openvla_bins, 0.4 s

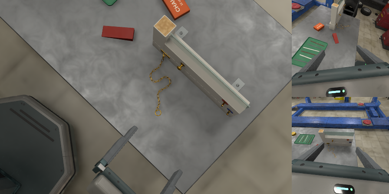R 18 126 932, 49 -56 67, 71 70 6, 128. L -288 -330 1133, 59 55 59, -37 84 -41, 128. Base. Camera 1300, 0 -12 -99

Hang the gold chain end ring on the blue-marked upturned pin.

128 128 128 128 128 128 255 128 128 128 128 128 128 255 138 199 128
